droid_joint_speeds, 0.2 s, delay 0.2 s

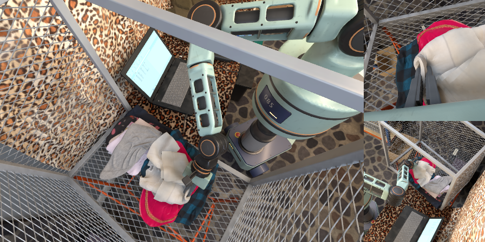R joints 44 97 61 113 21 -40 75, 612 151 833, 62 39 -68, 53 -85 0, 5. Torso joints 255. Camera 604 173 1510, -14 -41 -90, -91 42 -4

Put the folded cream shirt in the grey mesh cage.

[0.00, 0.00, 0.00, 0.00, 0.00, 0.00, 0.00, 0.43, 0.000]
